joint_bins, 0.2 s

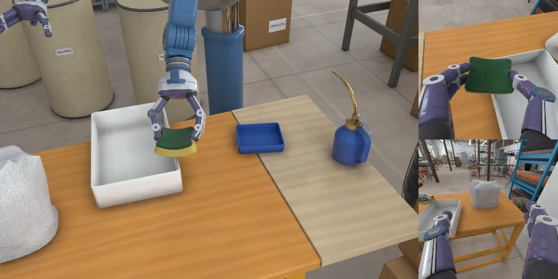R joints 151 44 121 117 -39 -98, 630 -234 1125, 84 51 -18, 53 -84 9, 126, tips 0 -75 146, 12 74 147, -12 74 147. L joints 133 -4 105 48 27 67, 682 282 984, 69 33 -65, 43 -90 0, 67, tips 0 44 146, 12 -38 147, -12 -42 147. Torso joints 754. Camera 1258 711 1537, -67 -40 -63, -48 88 -5

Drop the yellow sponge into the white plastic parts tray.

128 128 128 128 128 128 255 128 128 128 128 128 128 128 128 128 128 128 128 128 127 127 105 128 128 128 128 128 128 128 128 128 128
